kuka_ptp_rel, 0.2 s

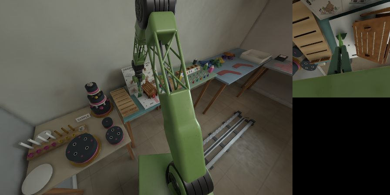R joints -16 38 109 0 33 -11, 783 208 1005, 0 0 -100, 46 -89 0, 5. Torso joints 710. Base. Camera 20 189 1633, 70 -5 -71, -7 -100 0

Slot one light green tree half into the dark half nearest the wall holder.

PTP_REL {A1 0.01, A2 0.80, A3 0.35, A4 0.00, A5 -1.16, A6 -0.01}
GRIP(0.0)
